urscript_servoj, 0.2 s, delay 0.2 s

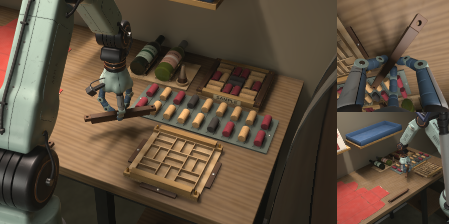R joints 2 27 108 -2 40 -33, 452 -26 66, -4 -3 -100, 85 52 -5, 18, tips 0 -21 146, 12 9 144, -12 9 144. Torso joints 292. Base. Camera -543 -395 915, 76 17 -62, 24 -97 3
servoj([0.0424, 0.4781, 1.8900, -0.0340, 0.6938, -0.5687])
rq_move(222)
set_thumb([0.000, -0.021, 0.146])
set_index([0.012, 0.009, 0.144])
set_middle([-0.012, 0.009, 0.144])
set_torso([0.292])
set_base([0.000, 0.000, 0.0000])

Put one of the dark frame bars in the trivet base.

servoj([0.1184, 0.4213, 2.0063, -0.0461, 0.6214, -0.9304])
rq_move(249)
set_thumb([0.000, -0.016, 0.144])
set_index([0.011, 0.006, 0.143])
set_middle([-0.011, 0.006, 0.143])
set_base([0.000, 0.000, 0.0001])
